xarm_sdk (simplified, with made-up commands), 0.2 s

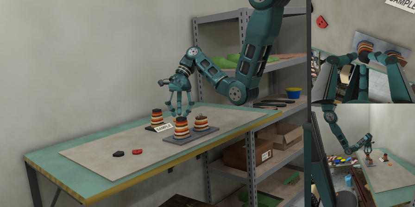R 445 89 123, 1 13 -99, -20 -97 -13, 31, tips 0 -25 153, 20 12 152, -20 12 152. Base. Camera -428 905 409, 77 -61 -20, -64 -76 -11
arm.set_servo_cartesian([444.8, 88.5, 122.5, -172.5, 0.7, -11.6])
arm.set_gripper_position(179)
arm.move_thumb(0.0, -24.6, 152.7)
arm.move_index(20.3, 11.7, 152.2)
arm.move_middle(-20.4, 11.8, 152.4)
base.move(0.0, 0.0, 0.0)

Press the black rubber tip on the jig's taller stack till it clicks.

arm.set_servo_cartesian([445.0, 87.1, 120.2, -177.8, 0.2, -14.4])
arm.set_gripper_position(132)
arm.move_thumb(0.0, -19.5, 152.6)
arm.move_index(16.3, 9.7, 152.2)
arm.move_middle(-16.4, 9.8, 152.4)
